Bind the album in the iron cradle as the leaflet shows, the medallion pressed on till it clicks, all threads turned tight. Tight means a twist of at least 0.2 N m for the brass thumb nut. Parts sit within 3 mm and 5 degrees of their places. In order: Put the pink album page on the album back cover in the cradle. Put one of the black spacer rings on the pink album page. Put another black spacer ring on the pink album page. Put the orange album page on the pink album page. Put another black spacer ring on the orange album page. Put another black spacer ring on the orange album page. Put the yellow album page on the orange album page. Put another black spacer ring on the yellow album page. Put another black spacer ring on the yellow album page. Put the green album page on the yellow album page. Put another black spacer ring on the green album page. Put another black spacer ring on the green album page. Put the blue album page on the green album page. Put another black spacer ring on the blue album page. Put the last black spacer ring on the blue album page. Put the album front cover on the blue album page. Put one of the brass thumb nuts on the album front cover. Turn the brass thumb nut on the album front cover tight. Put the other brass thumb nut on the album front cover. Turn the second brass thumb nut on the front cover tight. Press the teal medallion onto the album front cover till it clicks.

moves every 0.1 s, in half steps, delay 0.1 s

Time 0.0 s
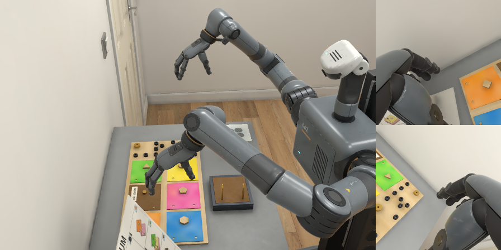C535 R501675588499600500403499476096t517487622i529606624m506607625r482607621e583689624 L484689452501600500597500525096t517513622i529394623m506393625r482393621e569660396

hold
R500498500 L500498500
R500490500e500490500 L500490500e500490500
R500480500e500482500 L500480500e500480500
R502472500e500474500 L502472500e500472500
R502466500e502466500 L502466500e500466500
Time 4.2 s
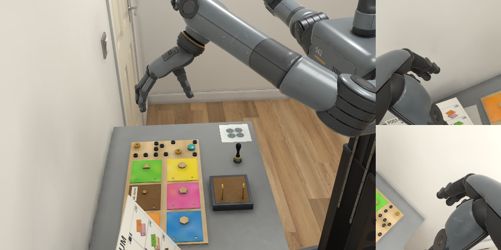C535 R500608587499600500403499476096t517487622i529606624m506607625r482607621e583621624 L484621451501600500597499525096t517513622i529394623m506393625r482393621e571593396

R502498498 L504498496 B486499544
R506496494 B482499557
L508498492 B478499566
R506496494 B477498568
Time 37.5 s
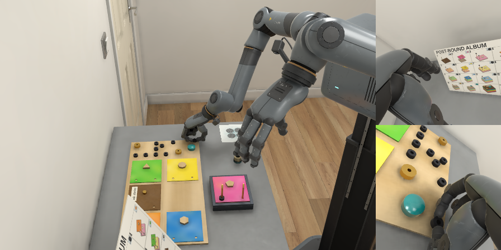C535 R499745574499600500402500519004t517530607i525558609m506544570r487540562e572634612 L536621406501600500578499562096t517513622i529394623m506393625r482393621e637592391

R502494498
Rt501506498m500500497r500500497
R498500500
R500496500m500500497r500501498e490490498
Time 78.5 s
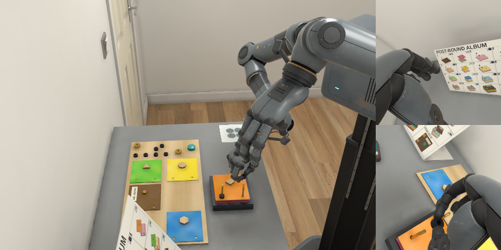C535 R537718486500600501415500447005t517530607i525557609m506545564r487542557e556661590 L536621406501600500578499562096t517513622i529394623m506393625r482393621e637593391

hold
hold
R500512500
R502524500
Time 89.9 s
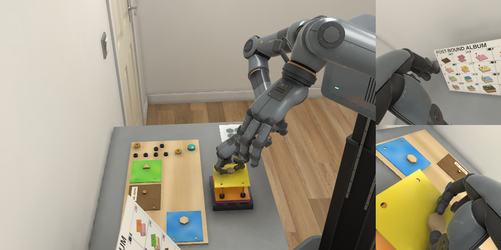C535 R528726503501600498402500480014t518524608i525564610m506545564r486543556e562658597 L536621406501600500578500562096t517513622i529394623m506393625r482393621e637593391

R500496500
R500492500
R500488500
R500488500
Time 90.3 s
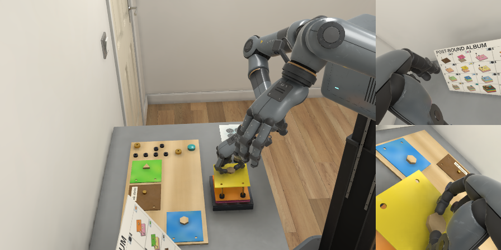C535 R528725503501600498402500480014t518524608i525564610m506545564r486543556e562657597 L536621406501600500578499562096t517513622i529394623m506393625r482393621e637593391

R500488500
R500488500
hold
hold
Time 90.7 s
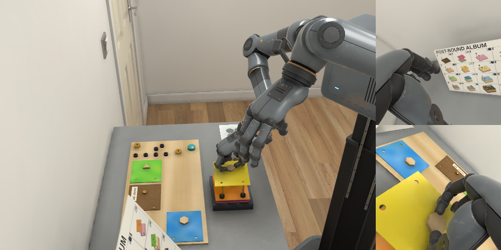C535 R528722503501600498402500480014t518524608i525564610m506545564r486543556e562657598 L536621406501600500578499562096t517513622i529394623m506393625r482393621e637593391

hold
R501490518502496502500
R499484534504492504500t499503498
R499496536
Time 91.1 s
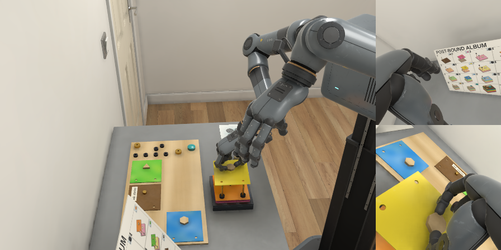C535 R528721505500600499402500478014t518524608i525564610m506545564r486543556e562652601 L536621406501600500578499562096t517513622i529394623m506393625r482393621e637593391

R501508530500496500500
R501508518500498500500
R500504506
hold
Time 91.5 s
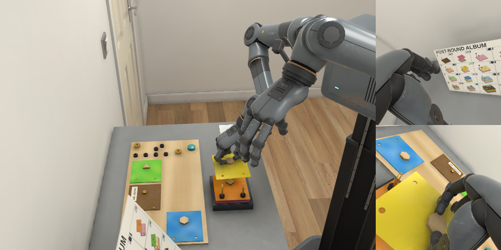C535 R528722511499600500403499476014t517524608i525564610m506545564r486543556e563648603 L536621406501600500578500562096t517513622i529394623m506393625r482393621e637593391

hold
R503500482500502500500e492518486
R505500468500504500500
R503502464500506498500
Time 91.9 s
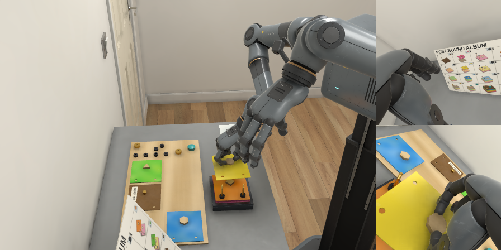C535 R529722508499600500403499477014t517524608i525564610m506545564r486543556e562652601 L536621406501600500578500562096t517513622i529394623m506393625r482393621e637593391

R503506470
R503504482
R502500494
hold
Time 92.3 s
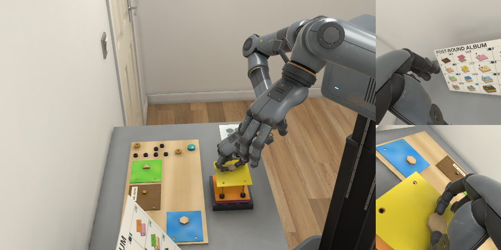C535 R529723503500600500402500479014t517524608i525564610m506545564r486543556e562657597 L536621406501600500578499562096t517513622i529394623m506393625r482393621e637593391

hold
R500500500
Rt501503499
hold
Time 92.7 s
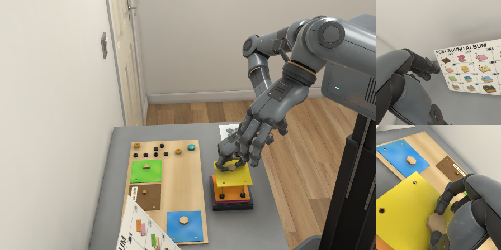C535 R529723503500600500402500479014t517524608i525564610m506545564r486543556e562657597 L536621406501600500578500562096t517513622i529394623m506393625r482393621e637593391

R496500500500502500500
R496502500
hold
R498504500
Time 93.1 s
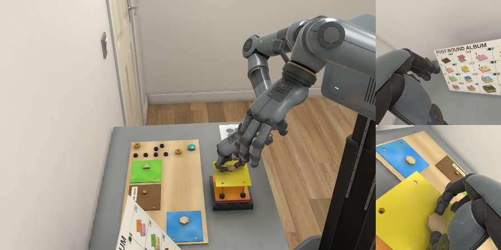C535 R529723503500600500402500480014t517523609i525563610m506545564r486543556e561657597 L536621406501600500578499562096t517513622i529394623m506393625r482393621e637593391

R500506500
R500506500
R500508500
R502510500
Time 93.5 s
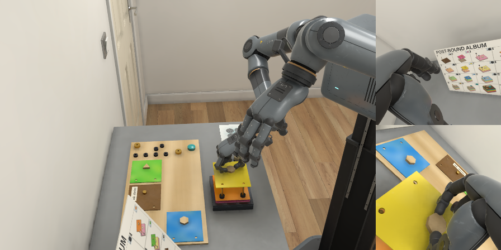C535 R528724503500600500402500480014t517523609i525563610m506545564r486543556e562658597 L536621406501600500578499562096t517513622i529394623m506393625r482393621e637593391

R502510500
R500508500
hold
hold
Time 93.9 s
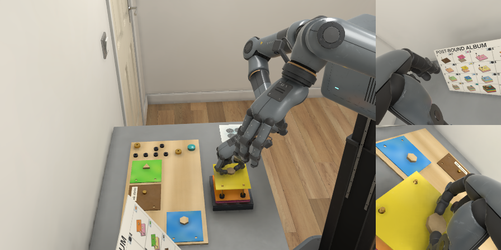C535 R528726503500600500402500480014t517523609i525563610m506545564r486543556e562659596 L536621406501600500578499562096t517513622i529394623m506393625r482393621e637593391

hold
R500500500
R500502500
R502504500
R502506500
R500506500
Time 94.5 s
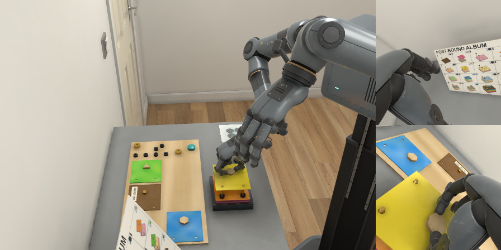C535 R528727503500600500402500480014t517523609i525563610m506545564r486543556e562659596 L536621406501600500578499562096t517513622i529394623m506393625r482393621e637593391

R500508500
R500510500t501504497
R500512500
R500516500
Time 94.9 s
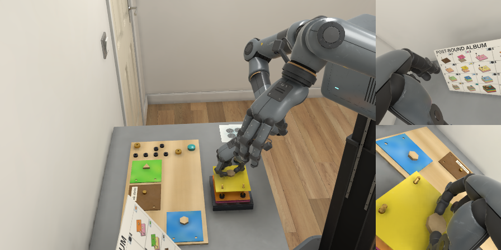C535 R528729503500600500402500480014t517524609i525564610m506545564r486543556e563660596 L536621406501600500578499562096t517513622i529394623m506393625r482393621e637593391

R502518500
R502518500
R500518500
R500516500
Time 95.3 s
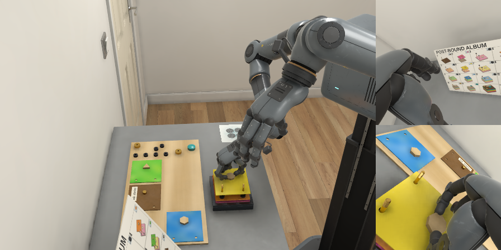C535 R529733503500600500402500480014t517524608i525564610m506545564r486543556e564662595 L536621406501600500578499562096t517513622i529394623m506393625r482393621e637593391

R500514500
R500508500
hold
hold
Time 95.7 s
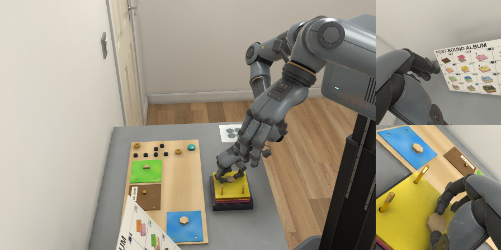C535 R528736503500600500402500480014t517524608i525564610m506545564r486543556e564663595 L536621406501600500578499562096t517513622i529394623m506393625r482393621e637593391

Rt501502499i499492496
Rt501501500i500497499
R500498500t500499500i500501500
Rt500499500i500501500
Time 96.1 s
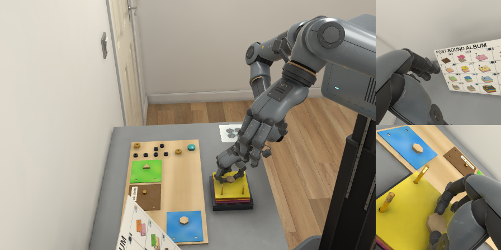C535 R528736503500600500402500480015t518523609i526564610m506545564r486543556e564663595 L536621406501600500578499562096t517513622i529394623m506393625r482393621e637593391

Rt500498500i500502500
Rt500497500i500502500
Rt500494500i501506499m500500502r500499502
Rt500497499i501506499m500499505r500499505
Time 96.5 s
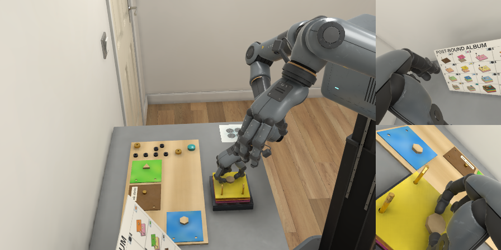C535 R528735503500600500402500480020t517520609i526568610m506545564r486543557e564663595 L536621406501600500578499562096t517513622i529394623m506393625r482393621e637593391

Rt500500499m500500506r500499505
Rt500503499m500500506r500499505
R500496500m500500506r500499505e494494500
R500472500r500499505e490484504
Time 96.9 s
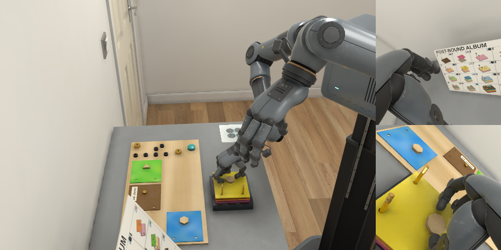C535 R528735503500600500402500480022t517520608i526572609m506544572r487541563e564662595 L536621406501600500578500562096t517513622i529394623m506393625r482393621e637593391

R498446502i500499500m500500503e488474512
R488422514500502500500r500499502e485456522
R473412531500506500500m500500501e483434531
R448438556500510500500e489418536
